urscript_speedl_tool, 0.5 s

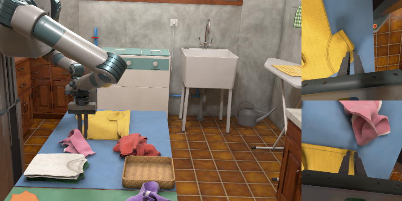R -309 682 1581, 0 100 -1, -100 0 0, 14. L -397 682 1899, 0 100 0, -100 0 0, 12. Base. Camera 1476, 1 30 95, 100 -3 0

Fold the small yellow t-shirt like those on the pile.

speedl(in_tool([0.000, 0.001, 0.000, -0.01, 0.00, 0.00]), a=5) # right
rq_move(246) # right
speedl(in_tool([0.002, 0.000, 0.000, 0.01, -0.01, 0.00]), a=5) # left
rq_move(244) # left
set_base([0.000, 0.000, 0.000])
